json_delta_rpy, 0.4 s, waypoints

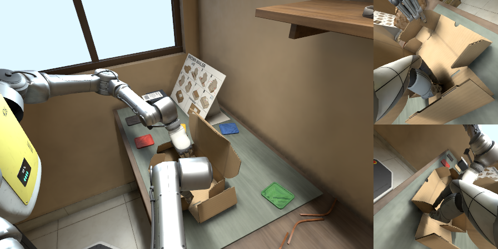R 515 -137 86, 14 -5 -99, -4 100 -6, 3, tips 16 38 134, 17 67 135, 7 47 80, -11 43 71. L 599 94 34, 19 22 -96, -9 98 20, 0, tips 17 -40 134, 19 -53 134, 7 -49 68, -11 -47 60. Base. Camera 362 -557 690, 31 76 -58, 91 -42 -6

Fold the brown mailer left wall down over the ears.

{"right": {"position": {"x": 1.5, "y": 0.3, "z": -1.2}, "rotation": {"roll": 0.0, "pitch": 0.2, "yaw": 0.0}, "grip": 0.00, "thumb": {"thumb_x": 1.4, "thumb_y": 6.3, "thumb_z": 0.0}, "index": {"index_x": 1.0, "index_y": -6.5, "index_z": 0.1}, "middle": {"middle_x": -0.1, "middle_y": 0.0, "middle_z": -0.1}, "ring": {"ring_x": -0.2, "ring_y": 0.0, "ring_z": -0.7}}, "left": {"position": {"x": 0.1, "y": 1.0, "z": -4.5}, "rotation": {"roll": 0.2, "pitch": 0.5, "yaw": 0.0}, "thumb": {"thumb_x": 5.0, "thumb_y": -34.2, "thumb_z": -17.0}, "index": {"index_x": 6.0, "index_y": 26.8, "index_z": -15.1}, "middle": {"middle_x": 0.0, "middle_y": 0.8, "middle_z": 0.5}, "ring": {"ring_x": 0.0, "ring_y": 0.6, "ring_z": 0.1}}, "base": {"forward": 0.0, "left": 0.1, "turn_left": 0.0}}
